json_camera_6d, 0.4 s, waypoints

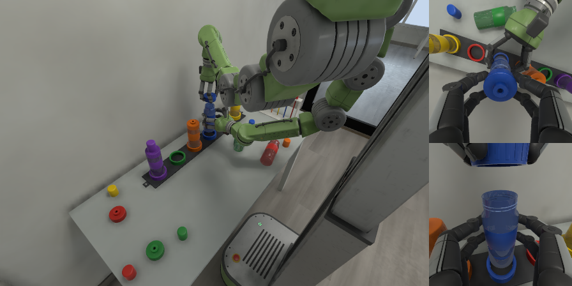R -23 -134 1043, -62 -40 67, 78 -42 47, 49, tips 18 -32 146, 18 33 146, -18 33 146, -18 -33 146. L -22 -214 970, -2 73 68, -39 62 -68, 39, tips 19 27 146, 18 -28 146, -18 -28 146, -18 27 146. Base. Camera 1507, 2 -73 -69
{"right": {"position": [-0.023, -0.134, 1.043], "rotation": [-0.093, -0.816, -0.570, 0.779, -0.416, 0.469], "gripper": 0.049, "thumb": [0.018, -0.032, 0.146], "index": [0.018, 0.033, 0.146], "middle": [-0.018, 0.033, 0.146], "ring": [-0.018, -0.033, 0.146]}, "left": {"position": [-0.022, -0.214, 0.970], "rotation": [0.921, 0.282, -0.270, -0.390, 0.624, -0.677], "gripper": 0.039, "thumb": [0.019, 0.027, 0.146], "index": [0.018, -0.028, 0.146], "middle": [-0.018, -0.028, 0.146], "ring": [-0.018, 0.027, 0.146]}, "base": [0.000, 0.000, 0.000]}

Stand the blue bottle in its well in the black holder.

{"right": {"position": [-0.025, -0.116, 1.059], "rotation": [-0.111, -0.824, -0.555, 0.779, -0.419, 0.466], "gripper": 0.034, "thumb": [0.018, -0.006, 0.137], "index": [0.018, -0.007, 0.130], "middle": [-0.018, -0.007, 0.130], "ring": [-0.018, 0.007, 0.131]}, "left": {"position": [-0.023, -0.185, 0.998], "rotation": [0.966, -0.160, 0.203, 0.257, 0.667, -0.699], "gripper": 0.024, "thumb": [0.018, 0.001, 0.135], "index": [0.020, 0.011, 0.128], "middle": [-0.016, 0.010, 0.129], "ring": [-0.016, -0.010, 0.130]}, "base": [0.000, 0.000, 0.000]}
